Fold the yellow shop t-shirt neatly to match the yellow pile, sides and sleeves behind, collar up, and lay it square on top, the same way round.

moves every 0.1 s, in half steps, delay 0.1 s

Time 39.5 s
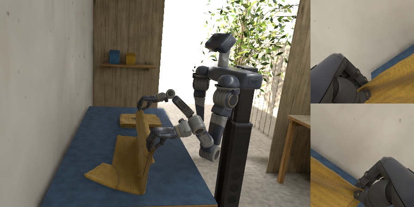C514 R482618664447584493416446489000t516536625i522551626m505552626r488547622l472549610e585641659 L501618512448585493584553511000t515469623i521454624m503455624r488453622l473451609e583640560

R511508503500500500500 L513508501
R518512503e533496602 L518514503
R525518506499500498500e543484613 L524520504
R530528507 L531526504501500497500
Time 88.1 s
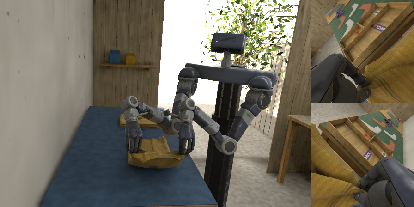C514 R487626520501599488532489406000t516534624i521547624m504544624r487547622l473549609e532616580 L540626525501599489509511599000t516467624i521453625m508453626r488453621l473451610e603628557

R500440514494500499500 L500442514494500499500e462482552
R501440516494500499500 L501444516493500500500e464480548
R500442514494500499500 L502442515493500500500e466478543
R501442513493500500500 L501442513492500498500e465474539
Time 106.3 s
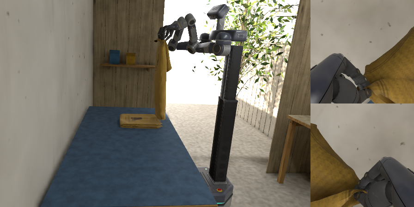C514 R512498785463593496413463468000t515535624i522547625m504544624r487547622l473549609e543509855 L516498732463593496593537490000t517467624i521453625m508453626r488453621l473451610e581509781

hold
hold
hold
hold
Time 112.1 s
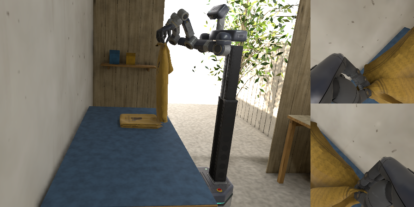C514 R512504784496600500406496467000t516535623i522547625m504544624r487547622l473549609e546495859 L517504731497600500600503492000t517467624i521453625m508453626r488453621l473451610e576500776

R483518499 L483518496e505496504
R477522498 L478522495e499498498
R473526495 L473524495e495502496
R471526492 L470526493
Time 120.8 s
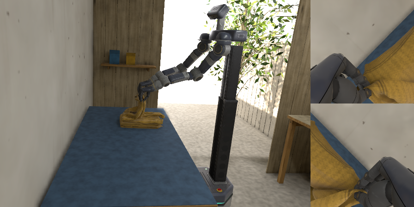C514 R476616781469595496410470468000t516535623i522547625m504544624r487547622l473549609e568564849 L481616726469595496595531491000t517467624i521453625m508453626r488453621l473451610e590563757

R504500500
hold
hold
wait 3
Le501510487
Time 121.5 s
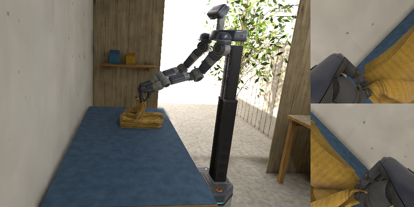C514 R477617781469595496410470468000t516535623i522547625m504544624r487547622l473549609e569565849 L482617726469595496595530491000t517467624i521453625m508453626r488453621l473451610e591563757

Le510524475
Le515530467
Le515528464
Le514524463
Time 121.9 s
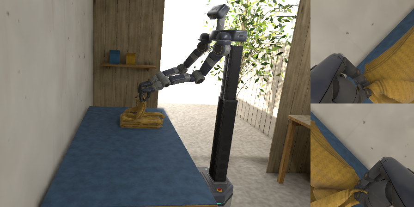C514 R477617781469595496410470468000t516535623i522547625m504544624r487547622l473549609e569565849 L482617726469595496595530491000t517467624i521453625m508453626r488453621l473451610e593568753

Le512522462
Le510520463
Le508518464
Le505516464
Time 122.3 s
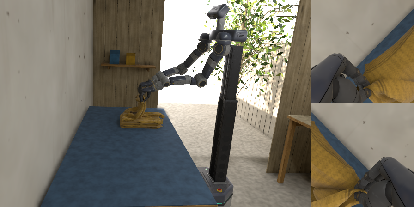C514 R477617781469595496410470468000t516535623i522547625m504544624r487547622l473549609e569565849 L482617726469595496595530491000t517467624i521453625m508453626r488453621l473451610e597573745

Le505514466
R506502501 L507504500
R510508501499500503500 L510508501
R515514502 L514512500
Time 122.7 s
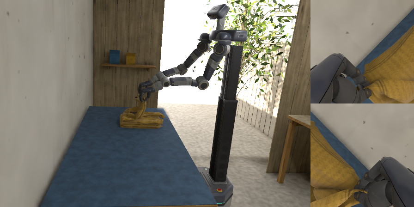C514 R477617781469595496410470468000t516535623i522547625m504544624r487547622l473549609e569565849 L483618726469595496595530492000t517467624i521453625m508453626r488453621l473451610e599576738

R518518503 L519518500499500503500
R523524502499500503500 L523522502500500504500
R525526503499500506500 L525526503500502504500
R528528503499502506500 L524528501499502506500
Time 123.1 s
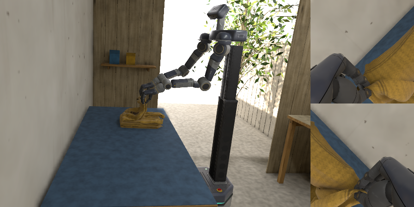C514 R480622781468595496411468468000t516535623i522547625m504544624r487547622l473549609e575569848 L486622726468595496594532491000t517467624i521453625m508453626r488453621l473451610e604578737

R527530502500500504500e532520491 L526530500499500506500
R525530503500500504500e531518490 L527530502500500504500
R525530506499500506500e538520485 L525530503500500504500
R525530503500500507500e544522479 L525530503499500506500
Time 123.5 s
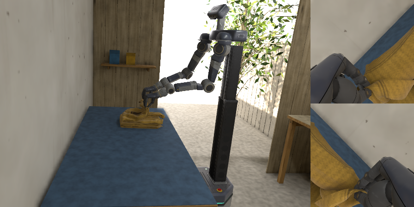C514 R486628782464593495412464468000t516535623i522547625m504544624r487547622l473549609e583574846 L491628726464593496593535491000t517467624i521453625m508453626r488453621l473451610e610581733

R525530503500500507500e545522474 L525532503498500508500
R525530503500500507500e546522471 L525532503498500508500
R524530504498502508500e548520467 L525530503500500507500
R524530504498502508500 L525530503500500507500
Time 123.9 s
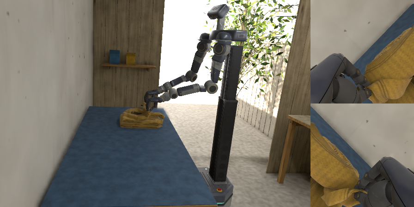C514 R491636783459591495414460468000t515535623i522547625m504544624r487547622l473549609e594579841 L496636727459591495591540490000t517467624i521453625m508453626r488453621l473451610e616582730

R524530504500500507500 L524530501498500508500
R525532503500500507500 L524532501500500507500
R525532506500500507500 L524532501500500507500
R522528505502500506500 L523526502499500506500
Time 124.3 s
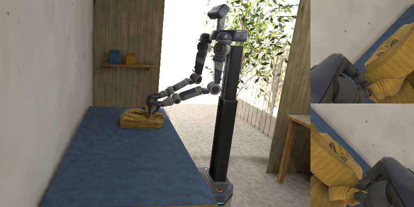C514 R495643783454589494416455469000t515535623i522547625m504544624r487547622l473549609e604582833 L501643728454589494589545490000t517467624i521453625m508453626r488453621l473451610e620583724

R517520504500500507500 L519522504500500504500
R513514501 L515516505
R508510502499500503500 L511510503499500503500
R506504501 L506506501
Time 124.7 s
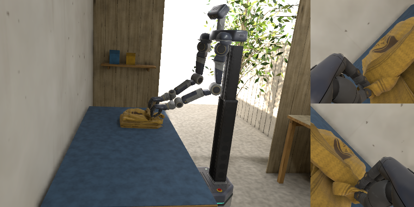C514 R499648784451587494418451469000t515535623i522547625m504544624r487547622l473549609e605582833 L505648728451587494587548490000t517467624i521453625m508453626r488453621l473451610e622583721

hold
hold
L503498501
hold
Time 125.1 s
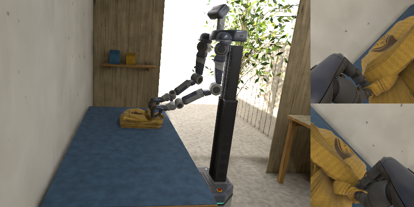C514 R500649784450587494419451469000t515535623i522547625m504544624r487547622l473549609e605582834 L505649728450587494587549490000t517467624i521453625m508453626r488453621l473451610e622583721

hold
hold
hold
R502500503
L500500500
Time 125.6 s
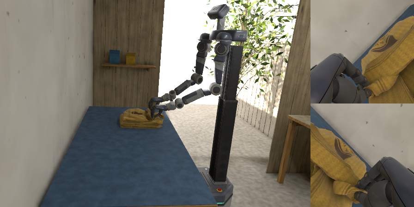C514 R500649784450587494419451469000t515535623i522547625m504544624r487547622l473549609e605582834 L505649728450587494587549490000t517467624i521453625m508453626r488453621l473451610e622583721

hold
hold
hold
R504502502 L504500500
R506504501499500503500 L507502500499500503500
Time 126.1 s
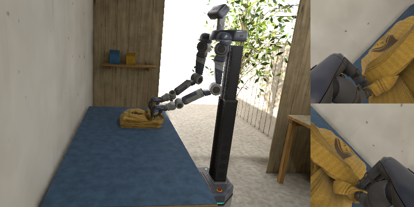C514 R500649784450586494419451469000t515535623i522547625m504544624r487547622l473549609e605582834 L505649728450587494587549490000t517467624i521453625m508453626r488453621l473451610e622583721

R508506502500500504500 L509506499499500506500
R511508503499500506500 L512508500499500506500
R513510501500500507500 L514510500498500508500
R514510503499500510500 L515512502499500510500
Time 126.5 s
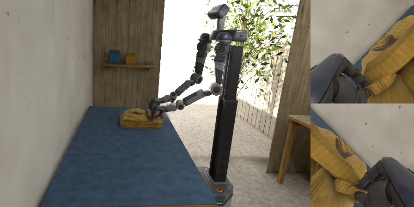C514 R501651784447585493420448469000t515535623i522547625m504544624r487548622l473549609e604582835 L507651728447585493585552490000t517467624i521453625m508453626r488453621l473451609e623583721

R515512502497500511500 L514510500499500510500
R513508501499500510500 L513508499497500511500
R511504498501500509500 L511506498498500508500
R509504499500500507500 L507504500499500506500
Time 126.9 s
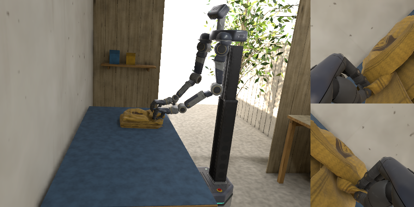C514 R503653784441580493425442469000t515535623i522547625m504544624r487548622l473549609e602581837 L509653728441580492580559489000t517467624i521453625m508453626r488453621l473451610e624583720

R506502501
L503498501501500502500
hold
hold
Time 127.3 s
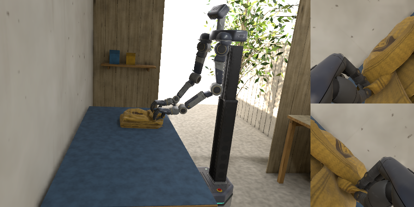C514 R504653784439579492426440470000t515535623i522547625m504544624r487548622l473549609e601581837 L509653728439579492579560489000t517467624i521453625m508453626r488453621l473451610e623583720

hold
hold
L502500499
hold
hold
Le500500512
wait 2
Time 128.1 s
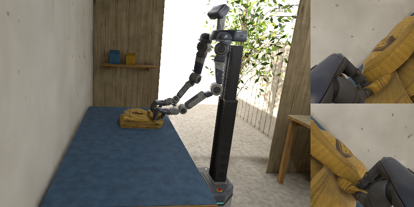C514 R504653784439579492426440470000t515535623i522547625m504544624r487548622l473549609e601581837 L509653728439579492579560489000t517467624i521453625m508453626r488453621l473451610e623583721

R503498501500500496500t503530486i497483491m501494496l499501500 L503498498500500496500t502468486i497518491m497509494r500499500l499499500e503498508
R506498501502500492500t502518493i499497498m500505499r500508500l497509501 L504498500499500491500t501480493i499503498m497498498r499491501l499495500
R506496501501500490500t500496500i500515501m500516502r498523502l498520501 L504496500501500490500t499502499i500484502m497484500r499479501l498482501
R504496500501500490500t500483501i500525500m500524502r499522500l500521500 L505496497501500490500t498515501i500477501m498478500r499477500l499476500
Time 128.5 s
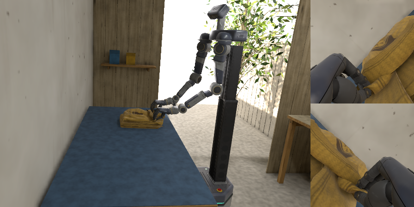C514 R504653784442581493424443469000t515536623i522549625m503546624r487549622l471551609e603582836 L510653729442581493581557489000t517466624i522451625m508452626r487451621l472450609e624583722

R504496500501500490500t500479502i499524500m501520501r501515499l502517499 L504496500501500490500t498519501i499479500m498482499r501485500l500483500
R504496500501500490500t500486501i499515499m501514499r502508498 L504496500501500490500t499514501i500485499m498486499r501491499l502489499
R504494502503500489500t500495500i500504500m501508500r501505499l501505500 L504496500503500489500t500504500i500494499m499493500
R506496501503500489500m500504500 L504496502503500489500r500497500l501496499
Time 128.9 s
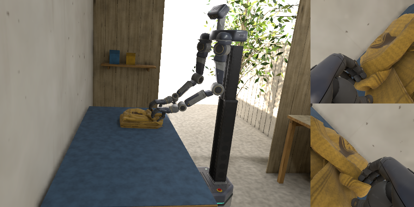C514 R505653784448585493420449469038t515519624i521574625m504570625r487572622l472574609e607582835 L511653728448585493585551489038t515481624i521427626m504428625r487428622l472427610e626583721

R504496500501500490500 L504496502501500490500
R506496498501500490500t500501500 L503496501501500490500
R506496501501500490500 L503494501501498490500
R504496500502500492500e508502486 L503494501501498490500m500501500e501500516
